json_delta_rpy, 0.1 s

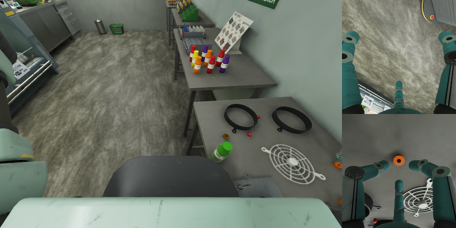R 246 -793 59, 0 1 -100, -50 87 1, 42, tips 0 -29 146, 25 15 146, -25 15 146. L 165 586 341, 0 0 -100, 0 -100 0, 142, tips 0 82 147, 71 -41 147, -71 -41 147. Base. Head 0 52. Camera 100 -2 588, 62 0 -79, 0 -100 0

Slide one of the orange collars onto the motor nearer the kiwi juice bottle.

{}
